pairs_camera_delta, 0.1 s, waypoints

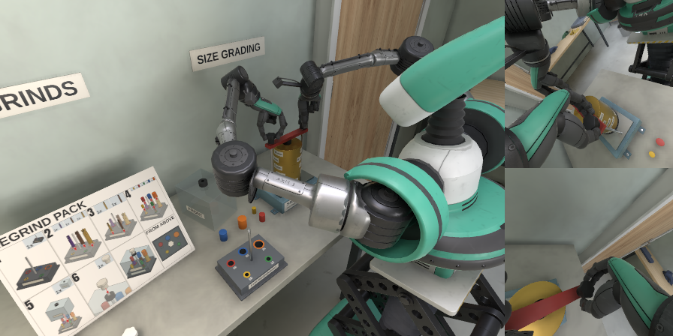R 185 -169 987, 6 83 56, 15 -56 81, 30, tips 12 23 124, 24 70 125, 6 68 125, -10 41 57, -22 41 52. L 63 -109 905, 5 82 57, -97 18 -18, 29, tips 19 -25 124, 24 -67 125, 6 -71 125, -10 -41 57, -22 -41 52. Base. Camera 712, -5 -82 -56

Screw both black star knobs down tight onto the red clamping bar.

R: position x=-1 y=-2 z=+2 rotation rx=+0.6 ry=+2.6 rz=+2.1 grip=+4 thumb thumb_x=+2 thumb_y=-2 thumb_z=+0 index index_x=+0 index_y=+4 index_z=+0 middle middle_x=+0 middle_y=+4 middle_z=+0 ring ring_x=+0 ring_y=+0 ring_z=+0 little little_x=+0 little_y=-1 little_z=+1 | L: position x=+1 y=-2 z=+2 rotation rx=-0.2 ry=+3.0 rz=+1.8 grip=+5 thumb thumb_x=-2 thumb_y=+3 thumb_z=+0 index index_x=+0 index_y=-3 index_z=+0 middle middle_x=+0 middle_y=-4 middle_z=+0 ring ring_x=+0 ring_y=+0 ring_z=-1 little little_x=+1 little_y=+0 little_z=+0 | base forward=+0 left=+0 turn_left=+0.0
